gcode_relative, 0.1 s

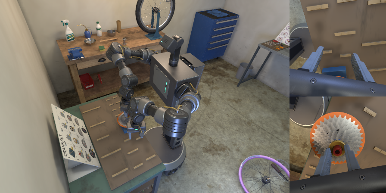R 415 56 999, 0 0 -100, 71 70 0, 30. L 433 259 1006, 0 0 -100, 96 -26 0, 63. Base. Camera 673 812 1905, -34 -65 -68, -91 42 4

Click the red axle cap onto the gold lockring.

T1 G91 G1 X0.0 Y-0.1 Z5.0
